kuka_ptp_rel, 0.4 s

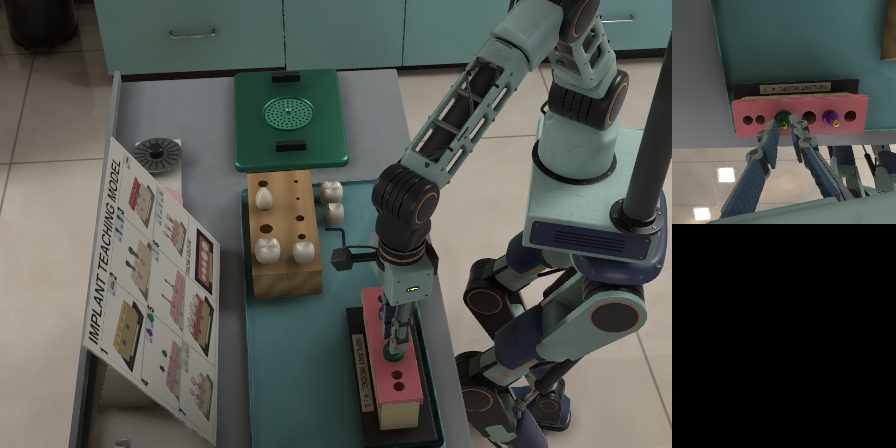R joints -68 31 -7 86 4 62 31, 272 488 138, 1 1 -100, 51 -86 0, 19. Torso joints 331. Camera 155 1427 1318, 15 -69 -71, -98 -21 0

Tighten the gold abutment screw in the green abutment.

PTP_REL {A1 6.13, A2 -0.05, A3 8.60, A4 0.12, A5 -4.79, A6 -0.21, A7 -43.76}
SET_torso({t1 1.4})
